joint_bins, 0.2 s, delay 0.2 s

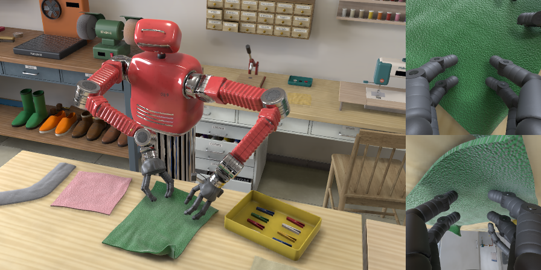R joints 98 -12 -109 81 63 -43 -35, 489 291 28, 36 52 -78, -82 57 0, 42, tips 19 -29 146, 18 29 146, -18 29 146, -18 -29 147. L joints -38 102 20 97 133 -45 23, 494 432 28, 31 -50 -81, -85 -52 -1, 44, tips 18 30 147, 18 -30 147, -18 -32 147, -18 28 146. Torso joints 398. Camera 1613 1100 1074, -76 -43 -49, -50 87 2

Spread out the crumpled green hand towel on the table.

130 134 128 143 124 127 132 88 128 128 128 128 128 128 128 128 128 128 128 128 133 90 151 147 81 99 164 90 128 128 128 128 128 128 128 129 127 128 129 127 127
